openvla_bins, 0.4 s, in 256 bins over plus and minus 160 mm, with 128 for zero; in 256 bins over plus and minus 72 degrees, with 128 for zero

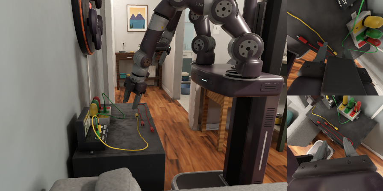R 73 -192 1162, -37 88 -30, -81 -16 56, 50. L -62 36 940, -26 85 45, -74 -48 48, 50. Base. Camera 414, 0 -96 -28

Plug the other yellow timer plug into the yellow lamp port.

128 128 128 128 128 128 136 142 126 176 163 107 95 136 128 128 128
